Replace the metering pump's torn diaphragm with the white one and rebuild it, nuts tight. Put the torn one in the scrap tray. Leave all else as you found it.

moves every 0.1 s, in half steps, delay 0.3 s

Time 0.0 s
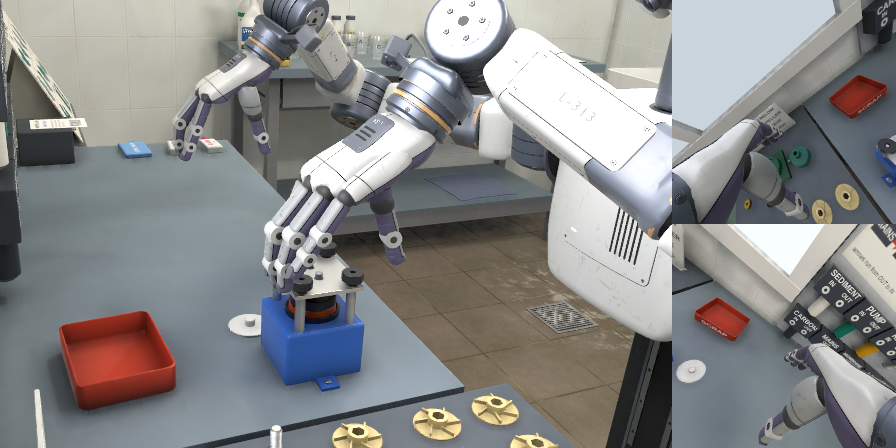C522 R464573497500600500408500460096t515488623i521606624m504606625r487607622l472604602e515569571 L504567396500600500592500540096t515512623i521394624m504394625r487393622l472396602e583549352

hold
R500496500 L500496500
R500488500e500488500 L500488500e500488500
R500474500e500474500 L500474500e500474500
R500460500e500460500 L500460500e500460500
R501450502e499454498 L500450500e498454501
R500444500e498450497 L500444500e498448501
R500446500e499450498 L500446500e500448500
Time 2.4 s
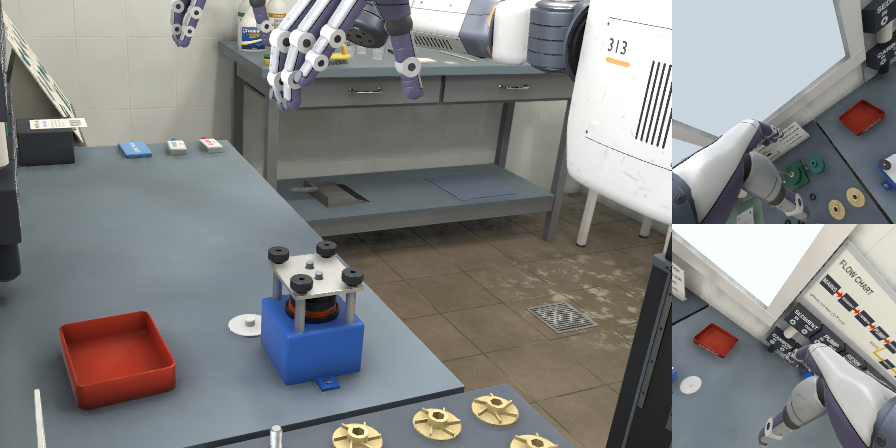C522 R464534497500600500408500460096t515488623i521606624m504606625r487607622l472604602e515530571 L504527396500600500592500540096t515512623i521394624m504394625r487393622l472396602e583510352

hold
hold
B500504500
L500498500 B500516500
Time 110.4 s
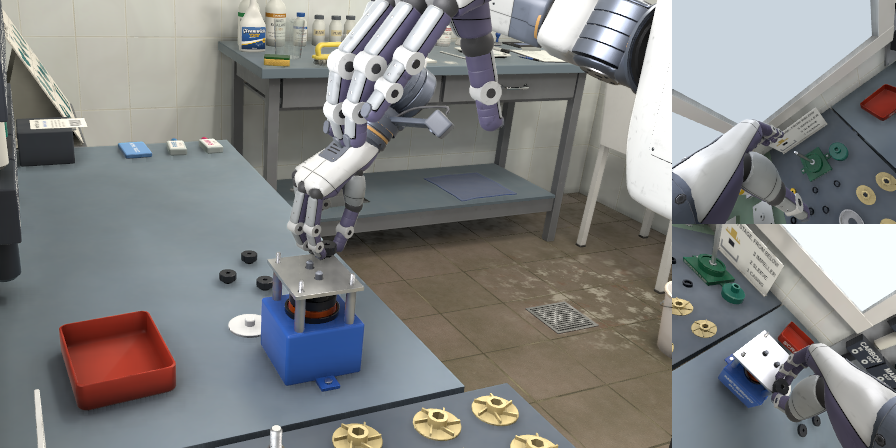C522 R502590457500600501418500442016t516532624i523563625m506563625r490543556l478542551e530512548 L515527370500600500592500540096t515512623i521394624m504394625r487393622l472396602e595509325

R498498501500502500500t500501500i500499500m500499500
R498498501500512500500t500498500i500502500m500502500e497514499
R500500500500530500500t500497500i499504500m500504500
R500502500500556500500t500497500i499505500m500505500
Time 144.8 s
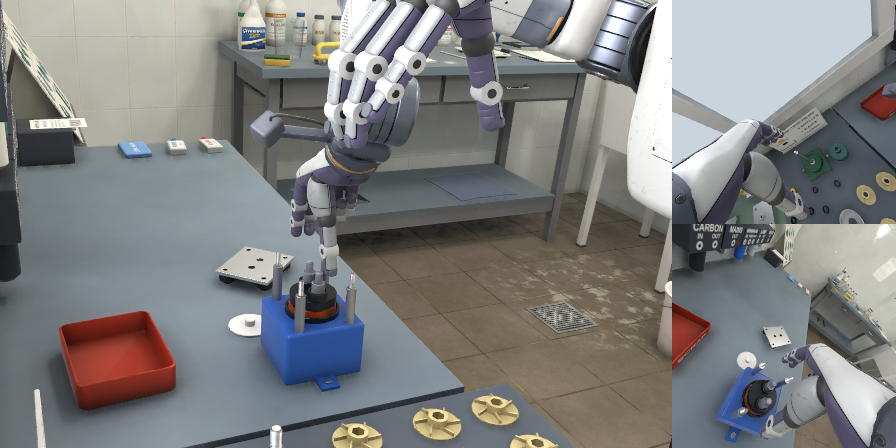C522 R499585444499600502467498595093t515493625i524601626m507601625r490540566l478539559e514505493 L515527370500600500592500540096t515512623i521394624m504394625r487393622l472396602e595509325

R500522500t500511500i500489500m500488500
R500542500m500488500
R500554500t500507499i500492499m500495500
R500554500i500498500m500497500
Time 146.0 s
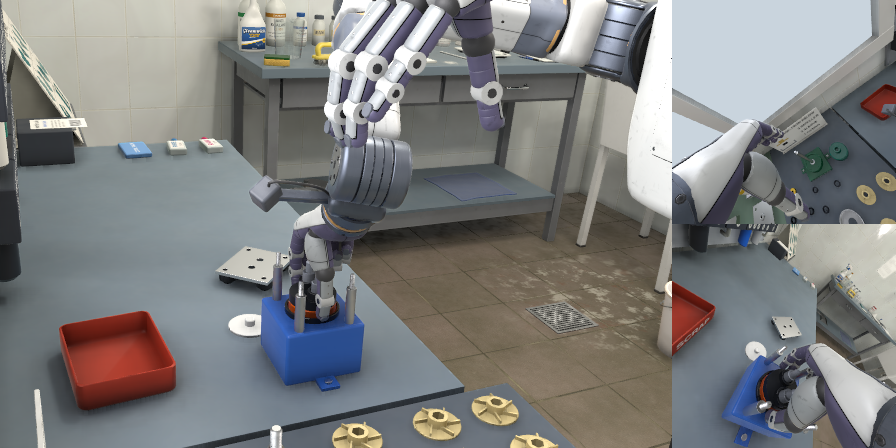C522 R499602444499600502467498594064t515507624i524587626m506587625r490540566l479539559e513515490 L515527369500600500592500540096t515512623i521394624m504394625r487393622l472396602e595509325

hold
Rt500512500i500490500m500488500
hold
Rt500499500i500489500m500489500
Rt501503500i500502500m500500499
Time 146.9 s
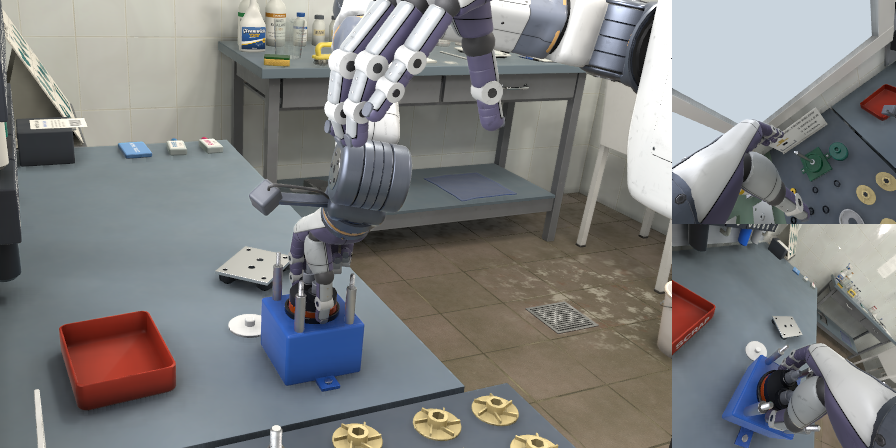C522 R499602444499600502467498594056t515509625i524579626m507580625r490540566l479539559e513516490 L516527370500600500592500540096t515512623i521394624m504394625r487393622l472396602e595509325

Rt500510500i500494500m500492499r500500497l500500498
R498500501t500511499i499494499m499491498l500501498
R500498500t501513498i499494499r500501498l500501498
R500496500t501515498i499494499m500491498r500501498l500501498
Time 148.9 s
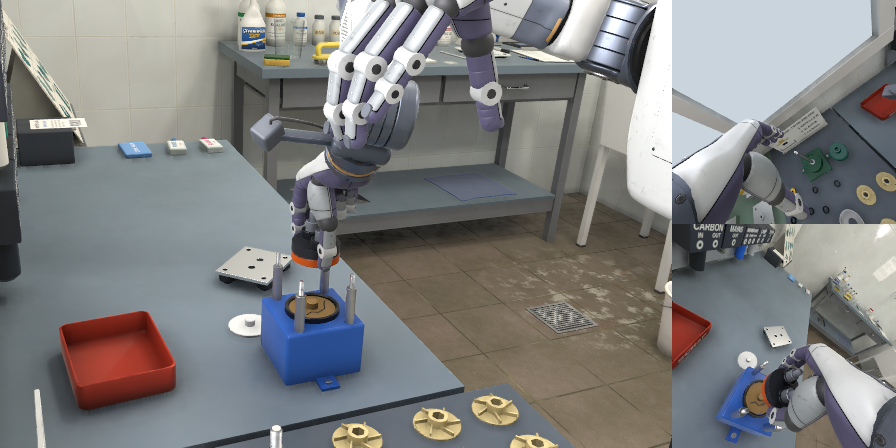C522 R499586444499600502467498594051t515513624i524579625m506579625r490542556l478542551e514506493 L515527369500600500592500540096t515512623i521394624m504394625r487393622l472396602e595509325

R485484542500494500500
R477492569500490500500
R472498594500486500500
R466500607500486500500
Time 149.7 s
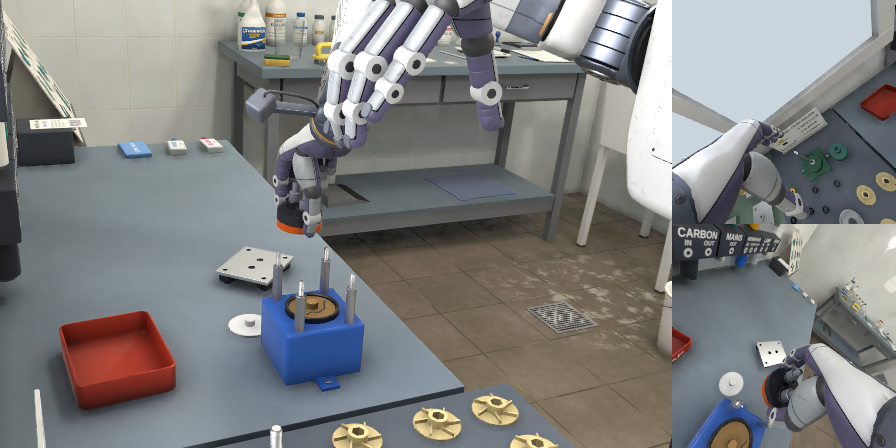C522 R492583465499600502458498591051t515513624i524579625m506579625r490542556l478542551e516504512 L515527370500600500592500540096t515512623i521394624m504394625r487393622l472396602e595509325

R468502609500484500500e546536611
R466506607500486500500e550552606
R465512608501486502500e556560600
R464518607501486502500e558556586
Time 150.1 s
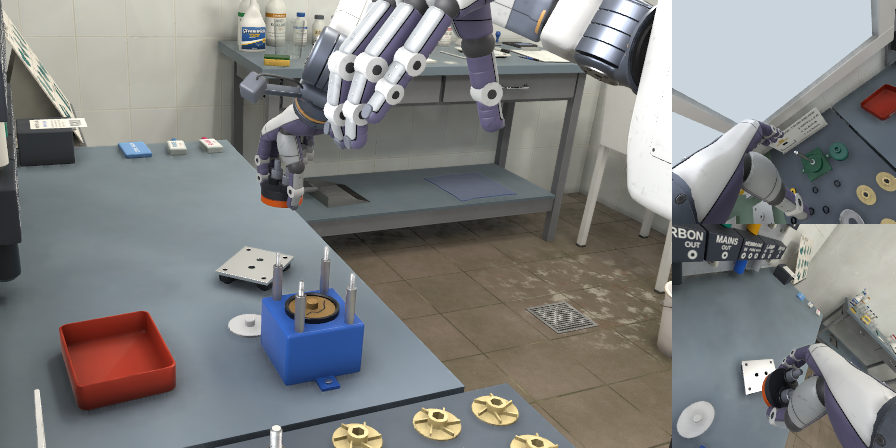C522 R485583486499600501448499585051t515513624i524579625m506579625r490542556l478542551e523504534 L515527369500600500592500540096t515512623i521394624m504394625r487393622l472396602e595509325

R467528605501486502500e557554573
R468538599500486500500e558548564
R469552593501486502500e547540548
R472568587501484502500
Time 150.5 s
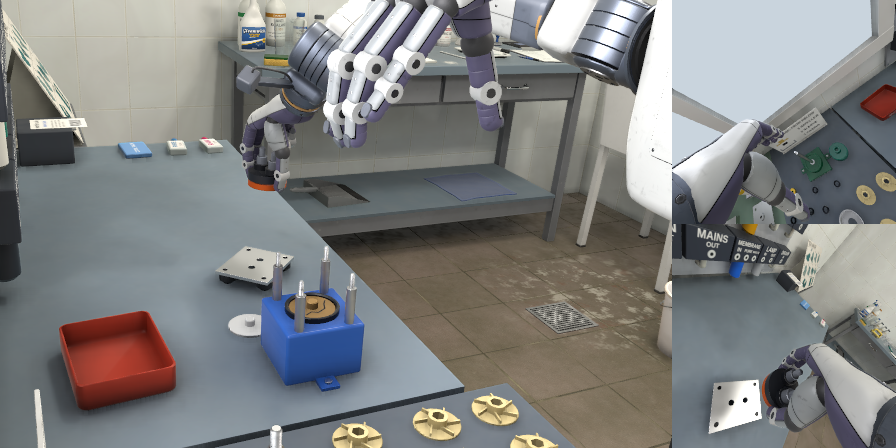C522 R477586508499600501440499580051t515513624i524579625m506579625r490542556l478542551e534515554 L515527370500600500592500540096t515512623i521394624m504394625r487393622l472396602e595509326

R477582569501484502500
R483594553500486500500
R490594531500488500500
R494584516498488501500
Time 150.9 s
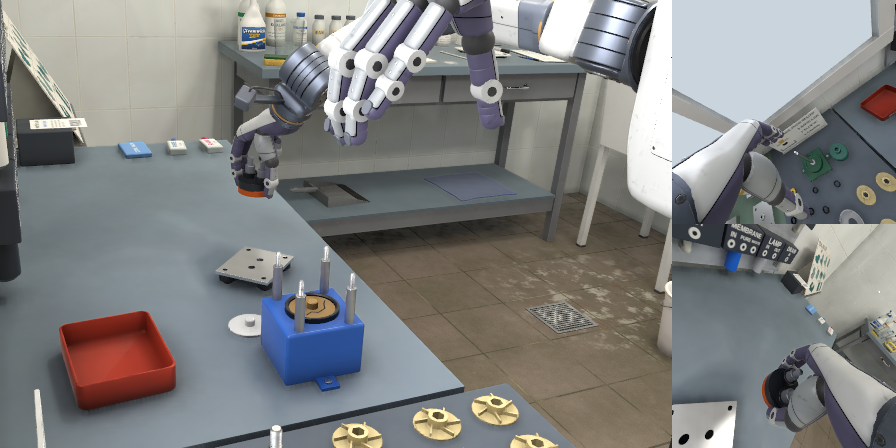C522 R472598527499600501432498573051t515513624i524579625m506579625r490542556l478542551e544523564 L515527370500600500592500540096t515512623i521394624m504394625r487393622l472396602e595509325

R496564505
R499542503500496500500
R501524497
R502518499
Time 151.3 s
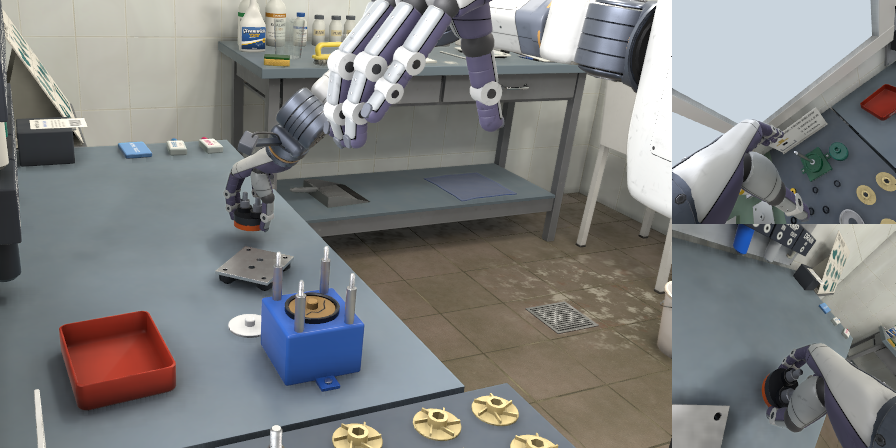C522 R470616533499600501425499567051t515513624i524579625m506579625r490542556l478542551e544527565 L515527369500600500592500540096t515512623i521394624m504394625r487393622l472396602e595509325

hold
hold
R500502500
hold
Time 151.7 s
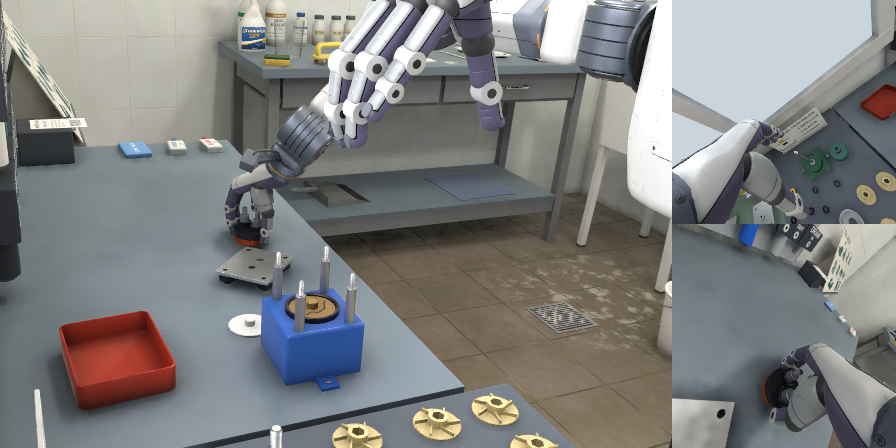C522 R469621533499600501425499566051t515513624i524579625m506579625r490542556l478542551e542528563 L515527369500600500592500540096t515512623i521394624m504394625r487393622l472396602e595509325

hold
R500502500501498502500t501508499i499496500m500495499
Rt500499500i500499500m500499500
R500502500500496500500t500498500i500502500m500502500
Rt500496500i500504500m500504500
R501500502500496500500t500493500i500508500m500508500r500499502l500500501
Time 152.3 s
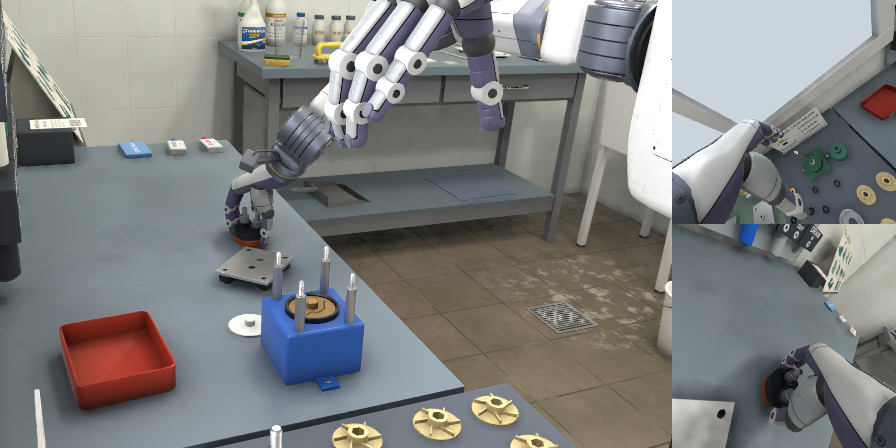C522 R469621533499600501425498566052t515513624i524579625m506579625r490542556l478542551e542529563 L516527369500600500592500540096t515512623i521394624m504394625r487393622l472396602e595509325

Rt500492500i500507500r500499504l500499504
R500492500i500504500m500504500l500499503
R499482498t500499500r500499506l501498505
R499462498t500501500l501500503
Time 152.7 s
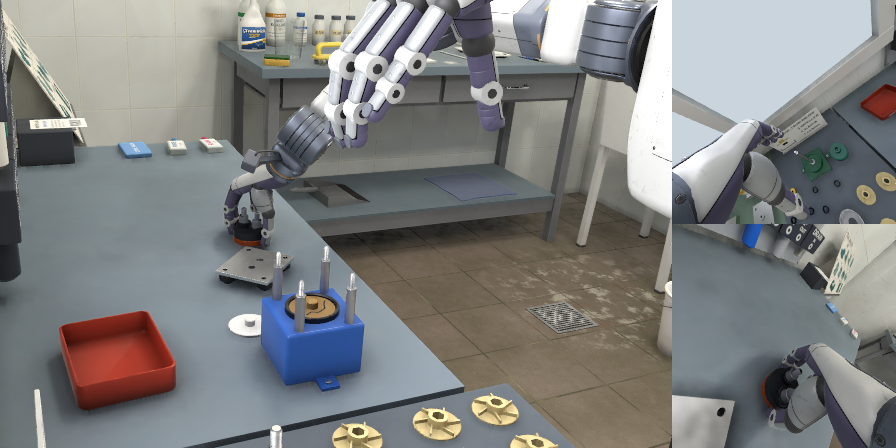C522 R470621533499600501423499564060t515509624i524584625m506584625r490542557l478542552e542529563 L516527369500600500592500540096t515512623i521394624m504394625r487393622l472396602e595509325

R500446500t500502500r500499505l500500502
R500438500r500500502l500500502
R500440500l500499502
R500456500r500500501l501499502
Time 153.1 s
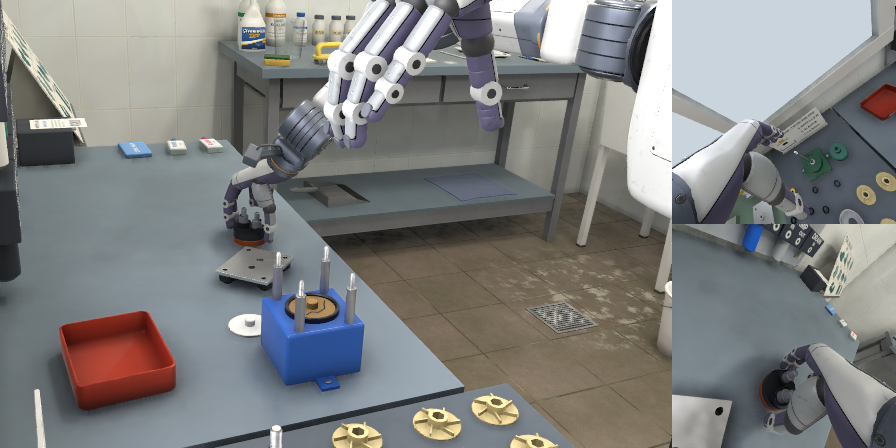C522 R469617533499600501423498563069t515504624i524588625m506588625r490540563l478540557e544528565 L515527369500600500592500540096t515512623i521394624m504394625r487393622l472396602e595509325

R498472501
R500488500
R500496500
hold
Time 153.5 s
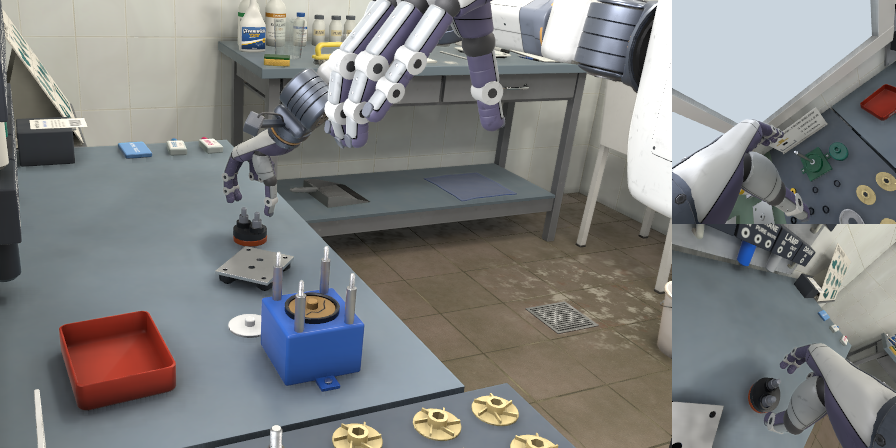C522 R470606533499600501423498563068t515505624i524588625m506588625r490540566l478539559e548527568 L516527369500600500592500540096t515512623i521394624m504394625r487393622l472396602e595509325

hold
Ri500501500m500499500
R500500500t500496501i498506501m499489498
Rt500490500i495512500m499467481
Rt500485499i493514499m499461463
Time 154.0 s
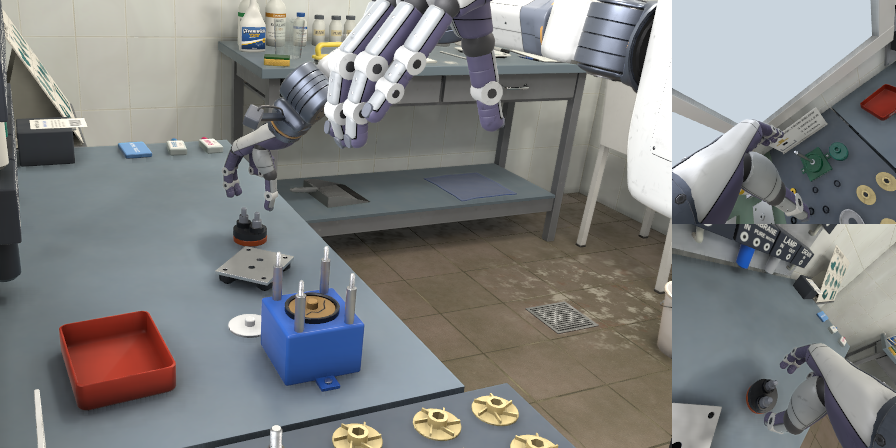C522 R470604533499600501423498563068t515505624i524588625m506588625r490540566l479539560e549527568 L515527369500600500592500540096t515512623i521394624m504394625r487393622l472396602e595509325

Rt500487498i493511498m500471460
Rm500490472
Rm501497486
Rm501499493
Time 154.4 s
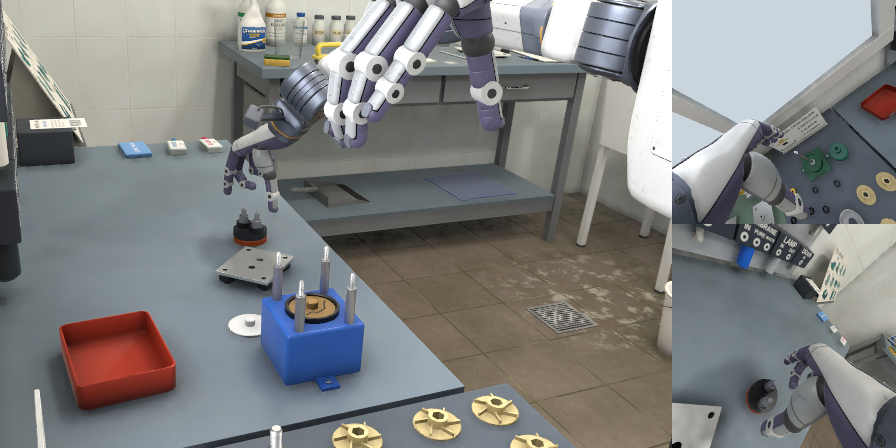C522 R470604533499600501423498563068t515493624i518603625m505550597r490540566l479539560e549527568 L515527369500600500592500540096t515512623i521394624m504394625r487393622l472396602e595509325

hold
Rt500502501i500499501
R500492500t500515501i500488501
R499480498500502500500t500517499
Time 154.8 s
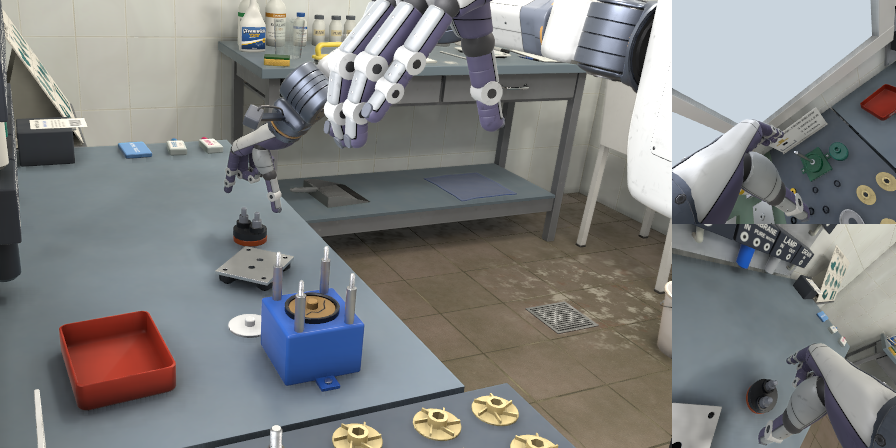C522 R470604533499600501423498563071t515488623i515604624m506544575r490540566l479539560e549527568 L515527369500600500592500540096t515512623i521394624m504394625r487393622l472396602e595509325

R502458492500506500500i500487495
R507434481500512500500t500508493i500488487
R514420459500518500500t501511486i501487483
R521424435499520498500t501510486i501490488
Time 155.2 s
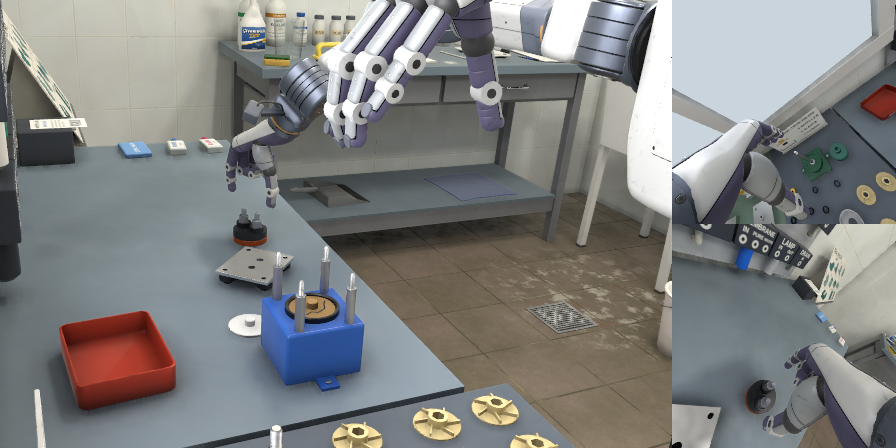C522 R469602533499600501423498564050t515503623i515592625m506544575r490540566l479539560e549527568 L515527369500600500592500540096t515512623i521394624m504394625r487393622l472396602e595509325

R527440412499520498500t501511490i501490495
R532460398499520498500t501510495i501490499
R535478392500522500500t501507498i501495500e432470435
R537490388500522500500t500502499i500496500e428472426
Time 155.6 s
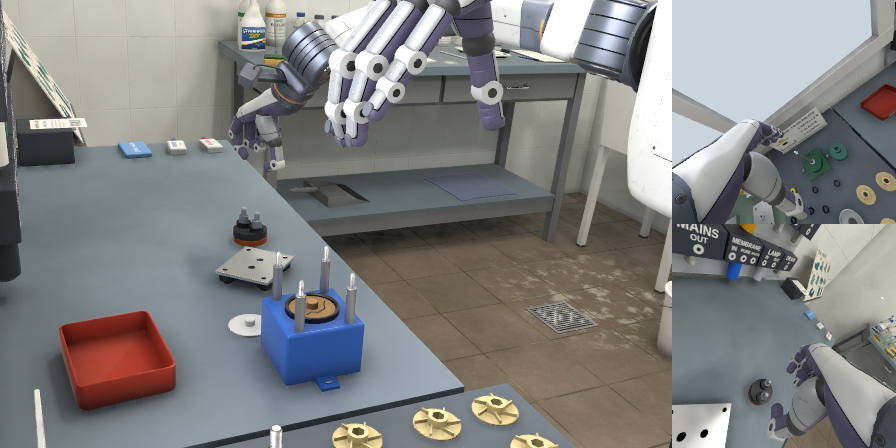C522 R473587524499600501432499573029t516516609i516576608m506544575r490540566l479539560e547524567 L516527370500600500592500540096t515512623i521394624m504394625r487393622l472396602e595509325

R537496390502522499500i500498500e428476416
R537502388499520498500t500499500
R537502388499520498500t500503500
R536500389499520498500t501504500e444470396
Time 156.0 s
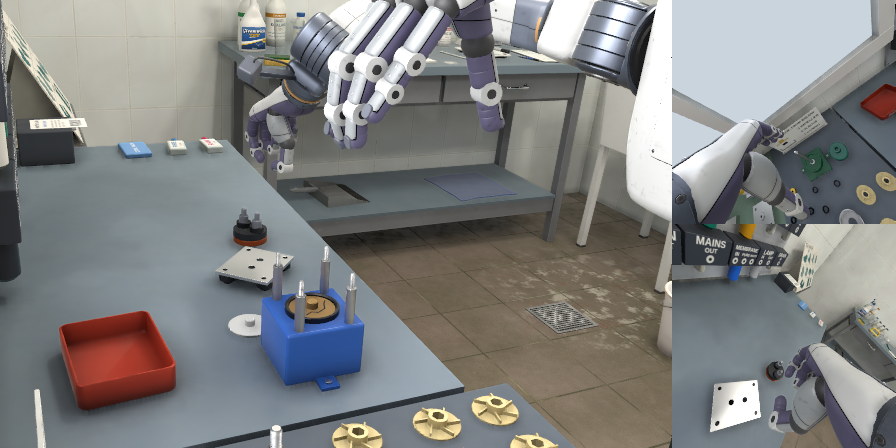C522 R480582502499600501443499582018t517523606i517568608m506544575r490540566l479539560e534519555 L515527369500600500592500540096t515512623i521394624m504394625r487393622l472396602e595510326

R537500388499522498500t500501500i500497499m500500499r500500499e450454384
R537500388499522498500t500503499i501495498m500500497r500500497l500500498e460448377
R537500390499522498500t500501500i500498500m500500499r499500500l500500499e472458377
R535498392499520498500i499502501m500500501l500500501e482462377
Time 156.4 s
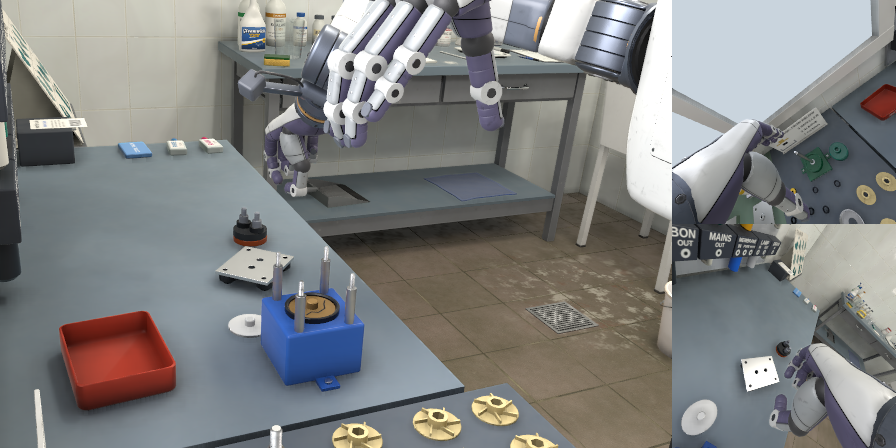C522 R488583479499600501456499590015t517526606i517567608m506544575r490540566l479539560e521516536 L515527370500600500592500540096t515512623i521394624m504394625r487393622l472396602e595509326

R534500397499520498500i499503501l500500501e489478387
R533504405500518500500i500502500
R525512430498514501500
R512518461497508499500
